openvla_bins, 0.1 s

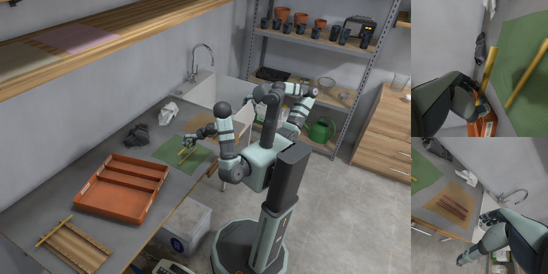R 266 -177 1736, -5 78 62, -65 -49 57, 81, tips 13 -10 103, 18 89 104, 3 90 105, -11 90 102. L -114 62 1668, -41 88 25, 84 47 -28, 3, tips 15 -27 90, 15 -47 92, 6 -37 55, -8 -35 49. Base. Camera 2039, 3 -78 -62

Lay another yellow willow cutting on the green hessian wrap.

127 128 128 128 128 128 255 128 128 128 128 128 128 128 128 128 128 128 128 127 128 128 128 128 128 1 128 128 128 128 128 128 128 128 128 128 128 128 124 122 126
